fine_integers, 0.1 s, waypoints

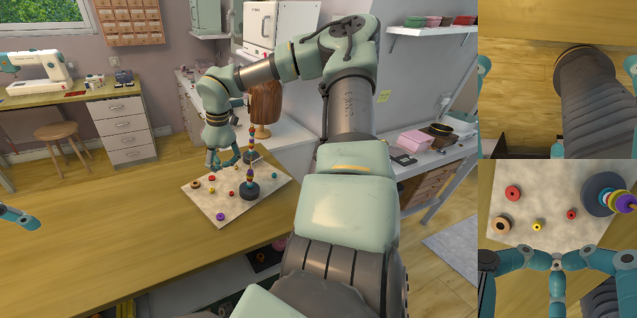R 401 -472 135, 1 0 -100, -91 42 0, 11, tips 0 -14 132, 12 6 132, -12 7 132. L 452 7 262, 0 0 -100, 0 -100 0, 142, tips 0 82 147, 71 -41 147, -71 -41 147. Head -57 36. Camera 74 -76 535, 44 -68 -59, -83 -55 0
40064,-47219,13469,-16933,26387,-22,1144,0,-1434,13224,1154,645,13228,-1168,696,13247,45205,730,26249,-31399,-2,44,14210,0,8201,14657,7110,-4104,14652,-7110,-4102,14653,-9881,6244

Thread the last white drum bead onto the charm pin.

33816,-52902,18082,-16887,26457,42,0,0,-984,12966,635,268,12827,-536,290,12803,45203,761,26206,-31399,-204,39,14210,0,8202,14656,7110,-4104,14652,-7110,-4102,14653,-9733,6273
